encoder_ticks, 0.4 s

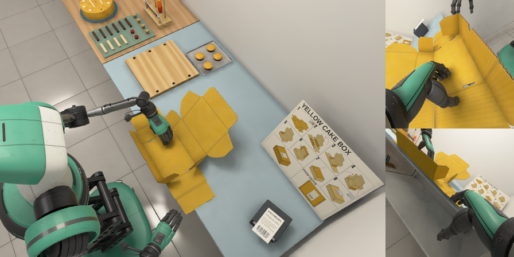R joints -38 11 24 130 86 -47 -71, 332 -244 755, 43 28 -86, 72 47 51, 96, tips 15 -10 124, 21 102 125, 4 103 125, -13 103 122, -28 102 104. L joints 28 29 -20 102 64 -85 -49, 471 133 777, 1 0 -100, -22 98 0, 64, tips 15 -8 124, 20 -88 125, 4 -86 125, -12 -86 122, -27 -88 109. Torso joints 209. Base. Camera 330 -482 1965, 22 43 -88, 88 -47 -1
1616,2171,2321,3526,3028,1516,1235,96,15,-10,124,21,102,125,4,103,125,-13,103,122,-28,102,104,2372,2376,1825,3213,2771,1078,1486,64,15,-8,124,20,-88,125,4,-86,125,-12,-86,122,-27,-88,109,209,0,0,2048

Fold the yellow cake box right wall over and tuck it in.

1661,2124,2249,3330,3315,1572,861,96,15,-12,123,21,106,124,4,106,125,-13,106,122,-28,105,102,2378,2372,1807,3192,2749,1076,1490,66,15,-8,124,21,-86,126,2,-93,128,-12,-86,122,-27,-88,109,208,0,0,2048
